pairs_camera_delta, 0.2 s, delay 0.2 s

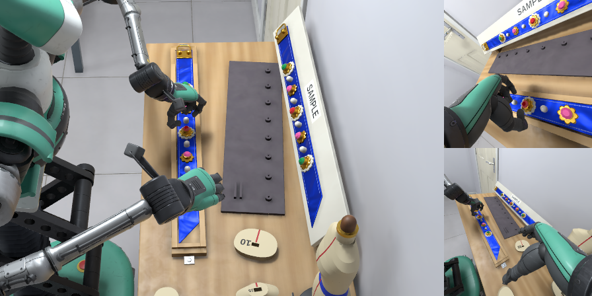R -74 95 1345, -25 38 89, 77 -49 42, 96, tips 15 -12 123, 21 106 124, 4 106 125, -13 107 122, -28 104 102. L -93 -69 1811, -2 70 72, -76 46 -46, 24, tips 16 -20 107, 16 -73 108, 6 -43 74, -9 -40 66, -21 -39 59. Base. Camera 1305, 2 -70 -71

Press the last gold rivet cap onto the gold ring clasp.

R: position x=+0 y=-1 z=+0 thumb thumb_x=+0 thumb_y=+0 thumb_z=+0 | L: position x=+0 y=+4 z=+1 rotation rx=-0.1 ry=+0.0 rz=+0.1 grip=-1 thumb thumb_x=+0 thumb_y=+0 thumb_z=+0 index index_x=+0 index_y=+1 index_z=+0 middle middle_x=+0 middle_y=+0 middle_z=+0 ring ring_x=+0 ring_y=+0 ring_z=-1 little little_x=+0 little_y=+0 little_z=+0 | base forward=+0 left=+0 turn_left=+0.0
